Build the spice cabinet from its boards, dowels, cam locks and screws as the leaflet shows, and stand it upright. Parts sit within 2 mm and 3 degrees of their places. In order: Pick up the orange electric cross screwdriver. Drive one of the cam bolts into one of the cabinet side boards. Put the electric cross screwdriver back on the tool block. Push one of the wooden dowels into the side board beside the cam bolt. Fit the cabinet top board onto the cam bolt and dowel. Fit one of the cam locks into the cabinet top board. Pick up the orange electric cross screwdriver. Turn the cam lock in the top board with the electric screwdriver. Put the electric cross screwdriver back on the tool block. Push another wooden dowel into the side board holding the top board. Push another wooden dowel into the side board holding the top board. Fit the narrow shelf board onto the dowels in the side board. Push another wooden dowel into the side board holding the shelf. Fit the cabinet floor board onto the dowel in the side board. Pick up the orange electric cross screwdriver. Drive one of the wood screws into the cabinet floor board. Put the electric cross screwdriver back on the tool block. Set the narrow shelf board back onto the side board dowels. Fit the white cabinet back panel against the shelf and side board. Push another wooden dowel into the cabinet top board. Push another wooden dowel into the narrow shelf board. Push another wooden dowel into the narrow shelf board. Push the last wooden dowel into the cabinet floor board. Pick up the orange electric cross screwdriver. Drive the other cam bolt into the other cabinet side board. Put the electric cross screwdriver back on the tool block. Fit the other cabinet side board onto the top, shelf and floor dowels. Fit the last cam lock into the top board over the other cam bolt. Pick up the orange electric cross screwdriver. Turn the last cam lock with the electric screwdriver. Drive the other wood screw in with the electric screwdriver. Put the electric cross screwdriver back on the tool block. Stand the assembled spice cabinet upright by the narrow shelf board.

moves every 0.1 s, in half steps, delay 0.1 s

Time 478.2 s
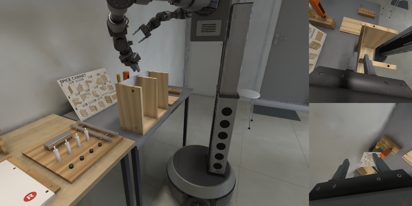C524 R460517636419557485556582511070e572467674 L475556499528580553588501453020e475468413

hold
hold
L500500500
hold
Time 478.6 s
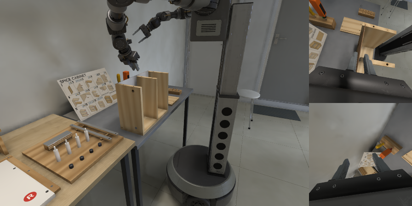C524 R460517636419557485556582510070e572467674 L474556499528580553588500452020e475466412

hold
L500500498
hold
L500500500
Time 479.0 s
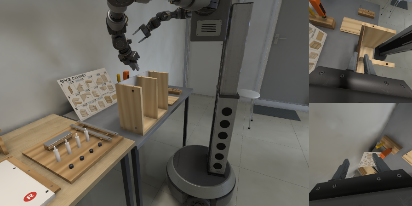C524 R460517636419557485556582511070e572467674 L474556498528580553588500452020e475466412

hold
hold
B500500497
B500500490
B500500478
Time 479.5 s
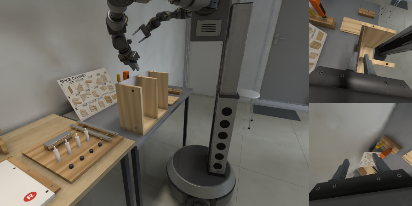C524 R460517636419557485556582510070e573467674 L474556499528580553588500452020e475466412

R502500504 B500500465
B500500454
R504500506 L502498506 B500500445
B500500437
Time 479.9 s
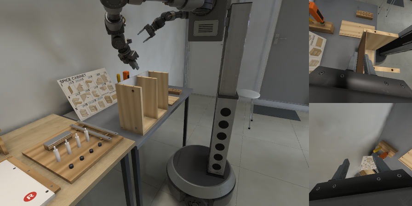C524 R472517648418557493557582505070e588467675 L473556510533580550583500444020e466466423

B500500430
R502500500 B500500425
L500500500 B500500421
R504500502 B500500420
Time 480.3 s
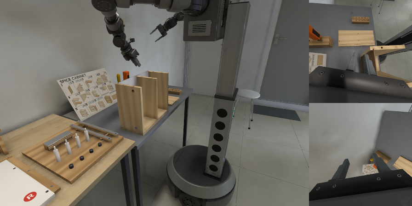C524 R502517669419557509557582494070e620467673 L475556534543580542570500429020e451466450

B501500421
B501500423
B500500426
B500500432
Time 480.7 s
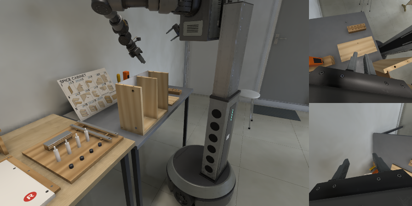C524 R541517687423557528554582480070e657467662 L483556561551580531552500414020e440466485

R498498496 B500500438
B500500449
L500500498 B500500459
R496500498 B501500470
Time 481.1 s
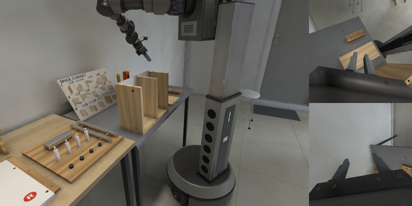C524 R574517693429557541549582471070e683467648 L494555580556580521535500406020e437466514

L496500496 B501500481
hold
R494498498
R496498498 L498500498
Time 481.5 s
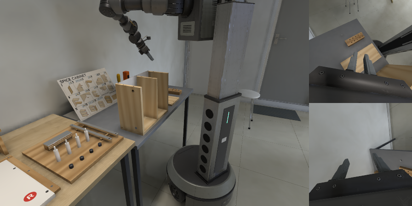C524 R585518694432557546547582468070e691467642 L498555586557580518529500404020e437466523

hold
hold
hold
L529534510484480505500
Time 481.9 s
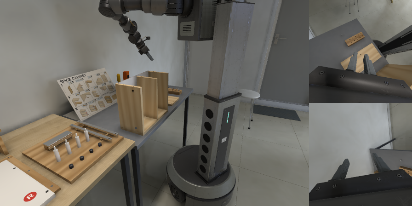C524 R584517694432557546548582468070e690467643 L497556586557580518530500404020e437466523

L556570518467458511500
L572590523461448515500
L570586525463446515500
L572586525465444517500
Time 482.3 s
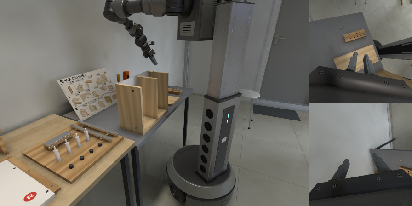C524 R583517694432557546548582468070e690467643 L506567589548586515551486415020e442473535

L570586523469444516500e574556603
L570586521471442518500
L568584521473442518500
L570584523475440520500
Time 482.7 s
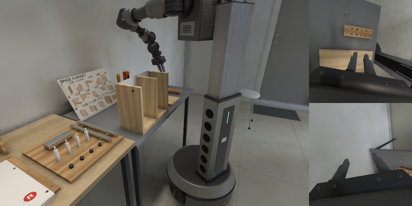C524 R584517694432557546548582468070e690467643 L521585594533594510582477447020e457485556

L568584523480440522500
L568584523482438521500
L568584521484438521500
L568584521488438523500
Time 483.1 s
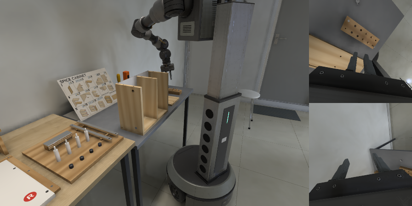C524 R584517694432557546548582468070e690467643 L535603598516599504598485490020e479500570

L562578519490444523500
L541562513495464516500
L516542505499484508500
L498520500
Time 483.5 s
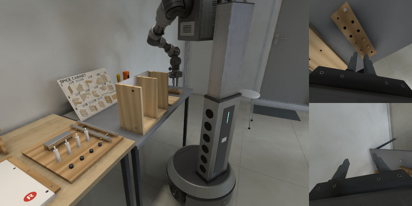C524 R584517694432557546548582468070e690467643 L548619602501600500596499528020e504514576

hold
hold
L498500500
hold
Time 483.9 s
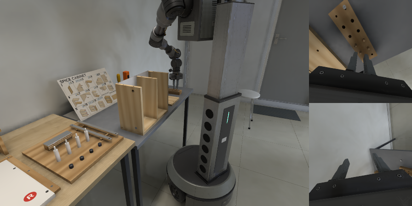C524 R583517694432557546548582468070e690467643 L547621602500600500596500529020e506516575

hold
L500500500
L500500502
hold
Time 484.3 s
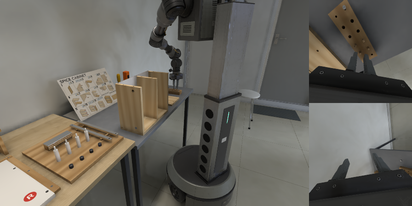C524 R584517694432557546548582468070e690467643 L547621602500600500596500529020e506516575

hold
hold
L500512498
L500524498
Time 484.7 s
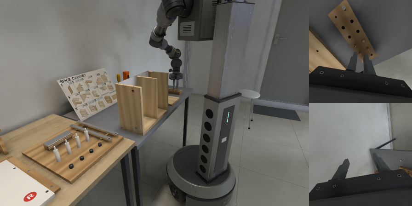C524 R584517694432557546548582468070e690467643 L548622603500600500596500529020e506516575

L500530496
L498528498
L498518498
hold
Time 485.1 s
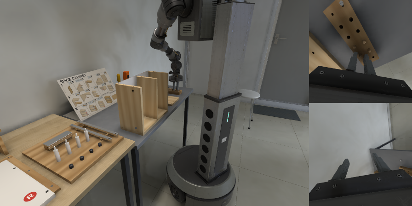C524 R584517694432557546548582468070e690467643 L547627602500600500596500529020e509519574

hold
L500500500500500500480
hold
hold
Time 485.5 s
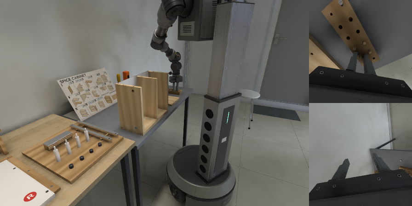C524 R584517694432557546548582468070e690467643 L547628602500600500596500529017e509520574

hold
L500496498
L500474498
L496446500502498498500
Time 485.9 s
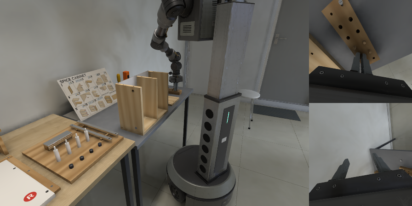C524 R584517694432557546548582468070e690467643 L547627602500600500596500529006e509520574

L477424508510490497500e432450507
L457414511518480495500e405444495
L445408514521476492500
L441406517523474490500
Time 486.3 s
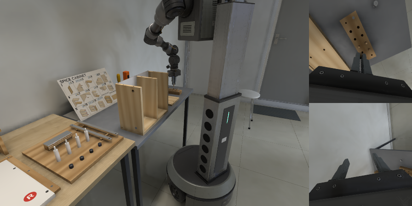C524 R584517694432557545548582468070e690467643 L542611604502600509593495537006e496511575

L441406517523474488500
L445406514521474488500
L445406514521474488500
L445406516521474486500
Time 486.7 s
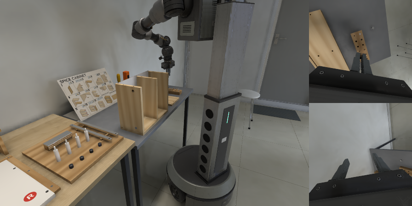C524 R584517694432557545548582468070e690467643 L530592607506597525583481552006e476500568

L445406516521476486500e424450450
L443406516521476484500e428446445
L443406514521476484500
L443406514521476482500
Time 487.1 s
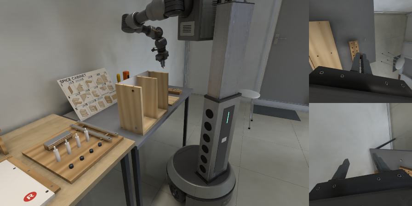C524 R584517694432557545548582468070e690467643 L518572610510590541570464562006e460490558

L445406514521478482500
L445404514521478480500
L445404514521478480500
L445404514520480478500
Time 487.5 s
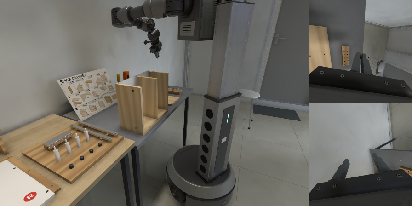C524 R584517694432557545548582468070e690467643 L507552613513582556554446565006e447481543

L445404514518480479500e462466427
L443404514518480477500e468466426
L443402516520482476500e470472424
L445404514520484476500
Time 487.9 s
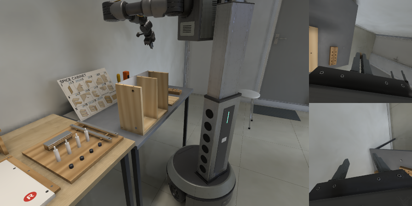C524 R584517694432557545548582468070e690467643 L495532616516571569534431563006e439474528

L445404512520484476500
L447410512518484477500
L467442509511490483500
L486478503
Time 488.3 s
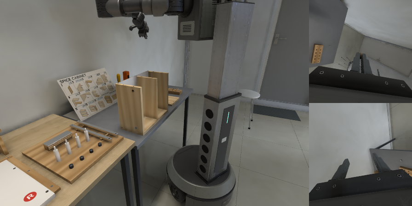C524 R584517694432557545548582468070e690467643 L484513619519558579515419556006e435471514

L500498502
hold
hold
hold
